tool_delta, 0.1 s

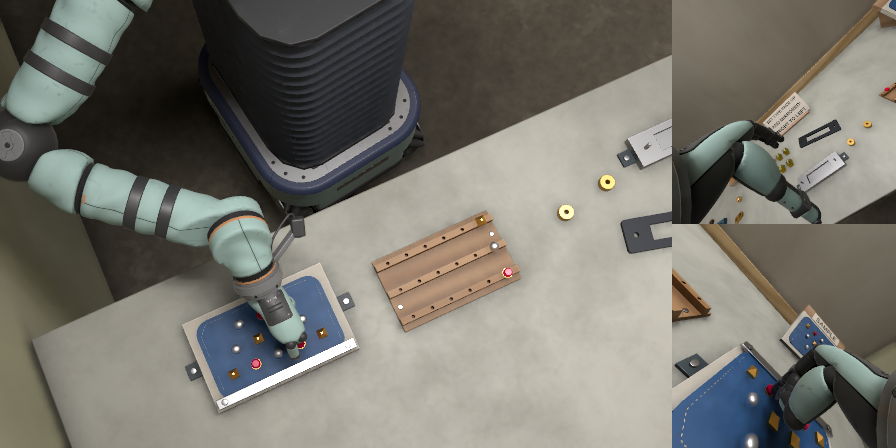R -59 1226 145, 10 97 -22, 40 -24 -88, 0, tips 18 37 67, 15 39 104, 5 37 63. L 425 971 521, 0 100 0, -54 0 84, 81, tips 13 10 103, 18 -89 104, 3 -90 105. Base. Camera 1265, 0 97 25, 100 0 0

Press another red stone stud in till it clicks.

R508502491500500500500t500500500i500502500m500500500 L500501499500500500500 B500500500
